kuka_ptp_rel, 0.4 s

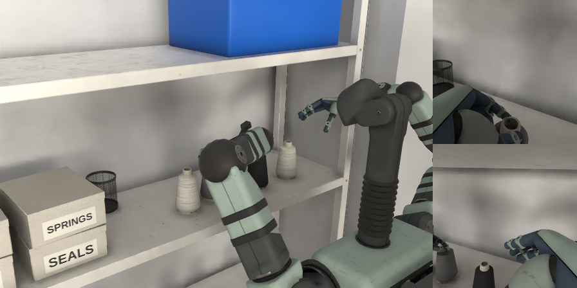R joints 149 69 92 101 68 -29 -19, 429 -236 227, 16 75 -64, 97 -1 23, 81, tips 13 -10 103, 18 89 104, 3 90 105, -11 90 102. L joints 151 13 61 101 59 8 62, 573 16 121, 58 -58 -57, -71 -70 -1, 5, tips 13 -30 104, 13 -59 105, 5 -36 55, -9 -34 50. Torso joints 769. Camera -401 748 599, 75 -57 -33, -60 -80 0

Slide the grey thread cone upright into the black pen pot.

R: PTP_REL {A1 -0.02, A2 0.05, A3 -0.03, A4 -0.08, A5 0.00, A6 -0.03, A7 -0.11}
L: PTP_REL {A1 1.11, A2 -3.32, A3 -2.26, A4 -11.15, A5 2.25, A6 -5.21, A7 -4.88}
L: GRIP(0.0)
L: SET_middle({middle_x 0.0, middle_y -1.0, middle_z -2.5})
L: SET_ring({ring_x 0.0, ring_y -0.8, ring_z -1.6})
